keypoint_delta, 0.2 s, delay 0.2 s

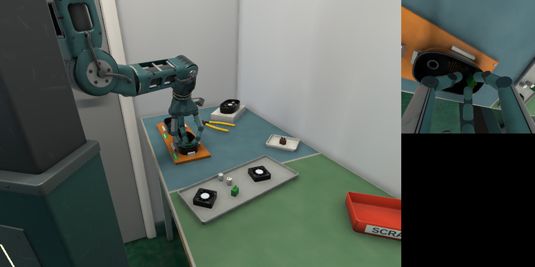R -61 366 704, 7 98 -20, 33 -21 -92, 26, tips 0 -22 153, 18 11 152, -18 10 152. Base. Camera 1210, -2 43 90, 100 4 0

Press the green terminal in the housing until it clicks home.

R501485494499500502496503510t500503500i499500500m500500501 B500500500
